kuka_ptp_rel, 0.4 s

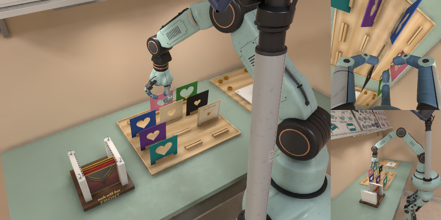R joints -15 32 90 -3 50 16, 520 141 165, 2 0 -100, 100 0 2, 35, tips 0 -26 133, 21 13 133, -22 13 132. Torso joints 273. Base. Camera -340 584 876, 69 -37 -62, -49 -87 -4

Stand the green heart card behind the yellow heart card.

PTP_REL {A1 9.52, A2 4.47, A3 -7.19, A4 1.88, A5 2.93, A6 -10.48}
